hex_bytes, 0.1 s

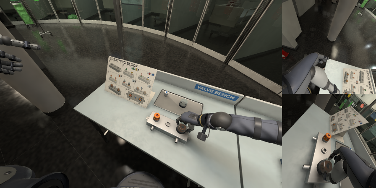R 242 568 269, 0 100 0, -65 0 76, 29, tips 14 17 124, 15 76 126, 6 44 63, -10 41 57, -22 41 51. L -364 152 311, 35 66 67, 90 -43 -5, 96, tips 15 12 123, 21 -106 124, 4 -106 125, -13 -107 122, -28 -104 102. Base. Camera 660, 0 73 68, 100 0 0

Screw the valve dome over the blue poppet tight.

8008008008028099E8DBD8008008008008008008008008007FD8167F2800800800800800800800800800000800800800800800800800800800800800800800800800800800800
